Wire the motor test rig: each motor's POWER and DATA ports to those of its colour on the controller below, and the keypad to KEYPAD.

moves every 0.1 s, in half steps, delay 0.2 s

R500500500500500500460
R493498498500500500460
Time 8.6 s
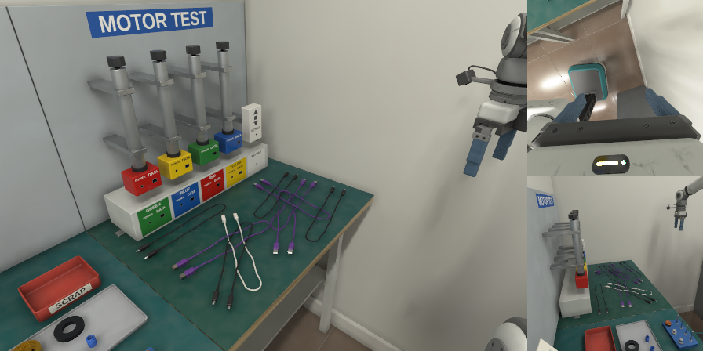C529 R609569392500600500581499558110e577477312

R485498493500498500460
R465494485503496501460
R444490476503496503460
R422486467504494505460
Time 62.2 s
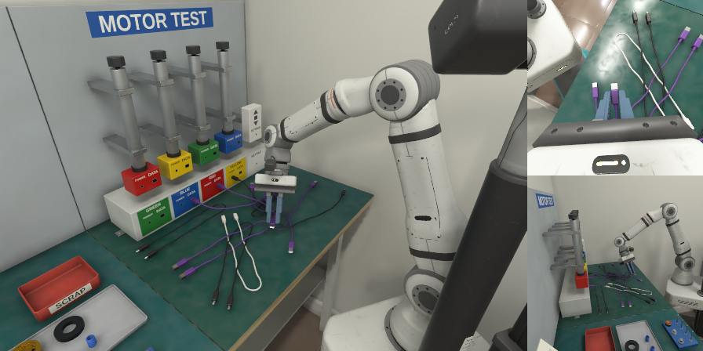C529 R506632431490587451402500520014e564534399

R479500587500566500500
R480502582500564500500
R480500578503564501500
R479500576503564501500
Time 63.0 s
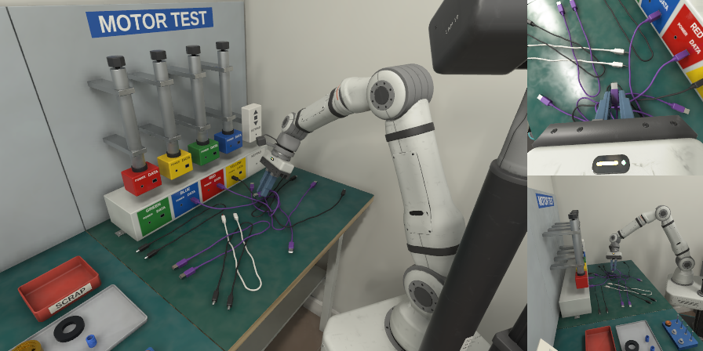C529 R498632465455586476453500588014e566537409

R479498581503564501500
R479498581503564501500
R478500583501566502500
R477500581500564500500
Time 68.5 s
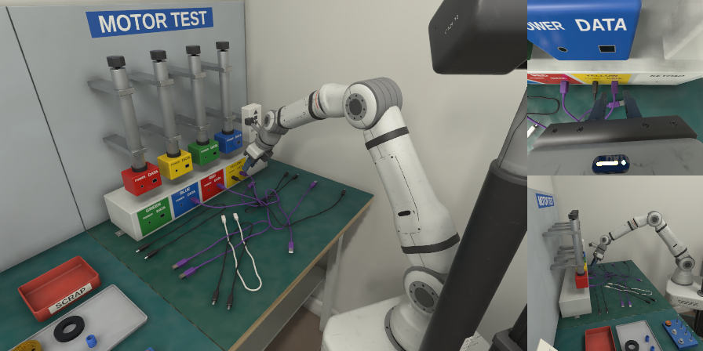C529 R485631509456584531556498583030e557546419

R523500493509438507500
R518512497507436508500
R515520499506436511500
R510530503506436511500
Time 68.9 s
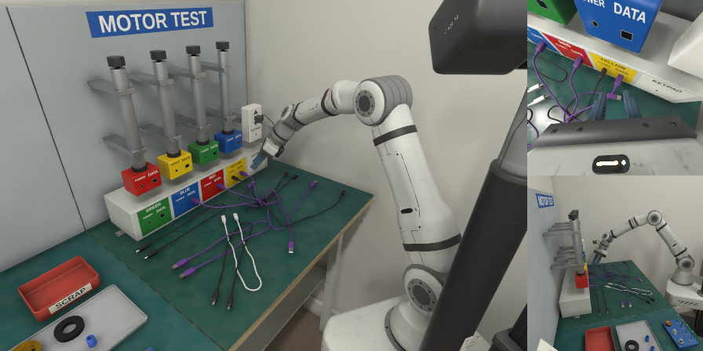C529 R491628507443581515518494598030e563545421

R505532502504438511500
R503534503502440512500
R503532503502448510500
R503524503500464506500
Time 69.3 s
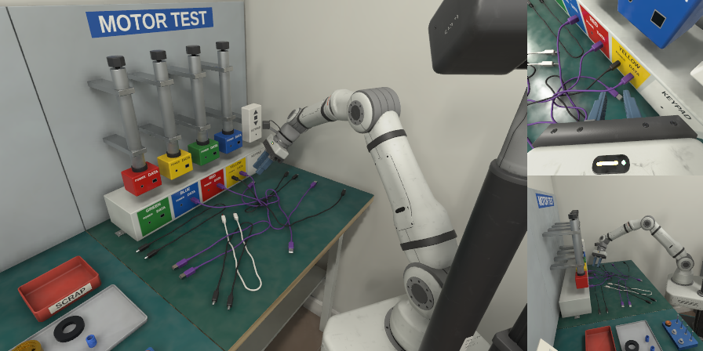C529 R493634507436575487468490594030e564554433

R500514500501478504500
R500504500501490502500
R500500500
hold
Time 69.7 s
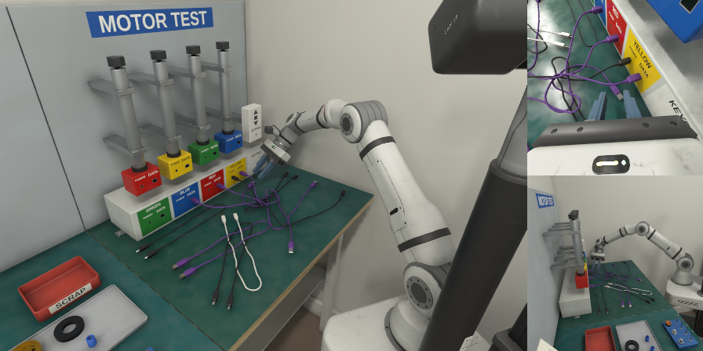C529 R494639508437573472447487584030e562565442

hold
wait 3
R497504497
R492510496
R485520495
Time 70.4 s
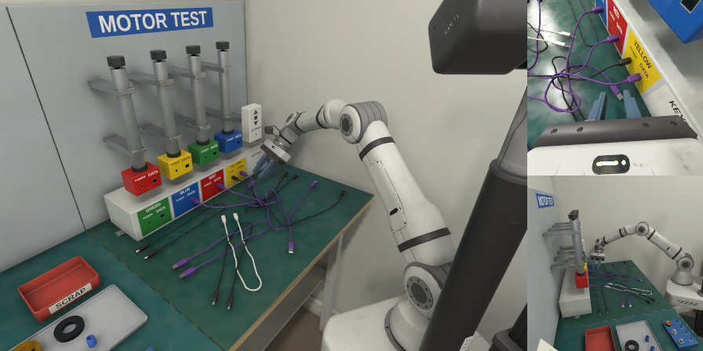C529 R494639508438573472447487584030e562565442

R483526494500502500500
R483528494
R483524494
R485518495
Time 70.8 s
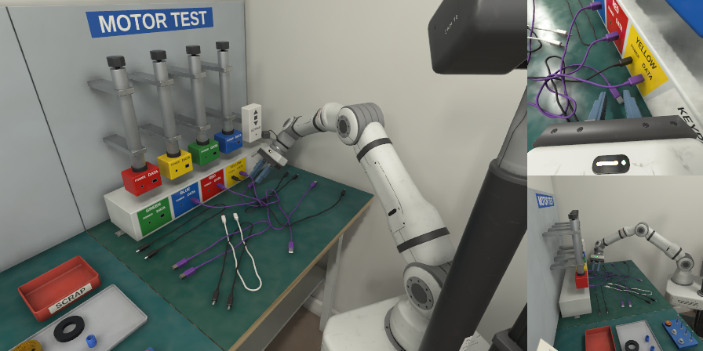C529 R491642507437573472447487584030e560566443

R490510495
R495504498
hold
hold
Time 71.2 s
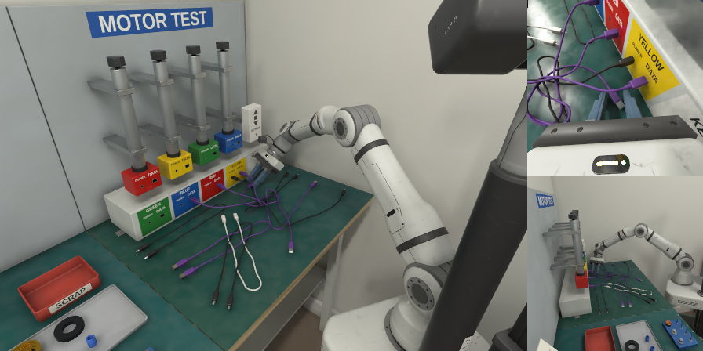C529 R488646506437573472448487584030e558568443

R502498499500500500470
hold
hold
hold
hold
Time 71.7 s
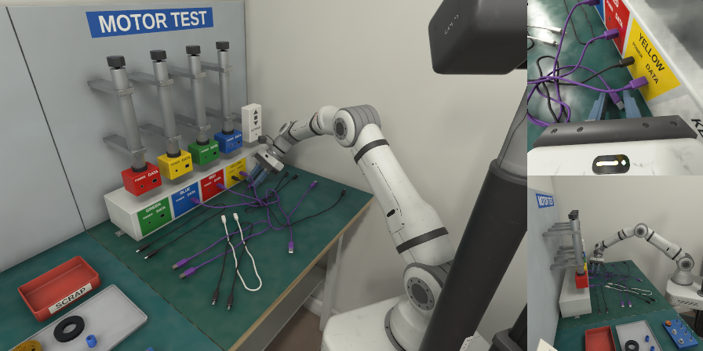C529 R488647506437573472448487584025e558568443

hold
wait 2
R507500502500498496500
R518498504502496489500
R533496507504494482500
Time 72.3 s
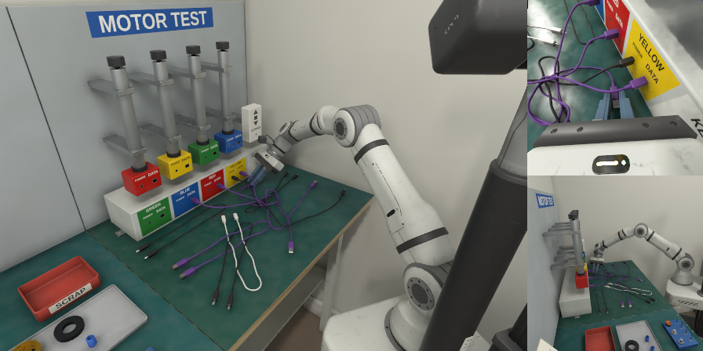C529 R488646506437573472448487584014e558568443

R541496508504490475500
R547498510503488473500
R545502511504486475500
R537502508504488482500
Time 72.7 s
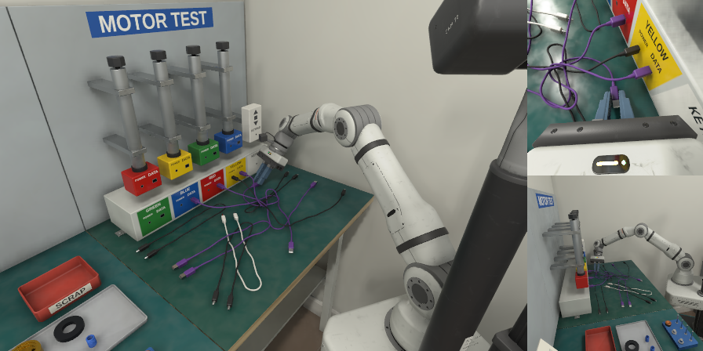C529 R495646507450582471442493581014e559568443

R526500505501492487500
R513500501
hold
hold
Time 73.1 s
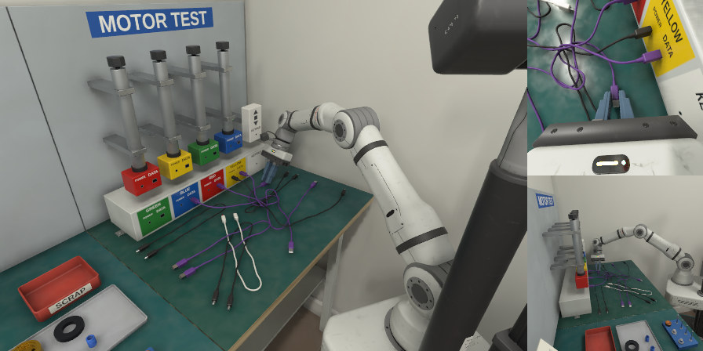C529 R502646509463588469436500576014e558570444

R500500500
hold
R500500500500500500516
hold
hold
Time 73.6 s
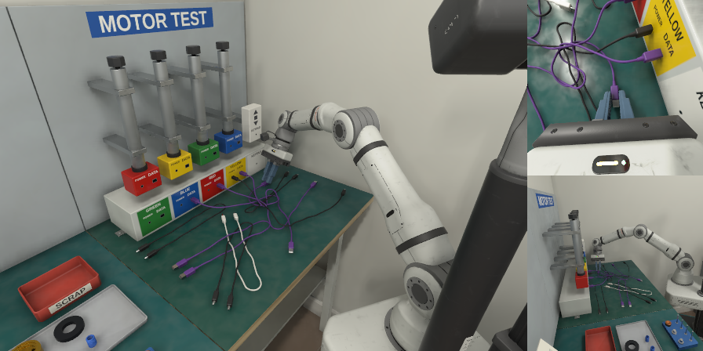C529 R502646509463587469435500576014e558570445

hold
hold
hold
R500498500
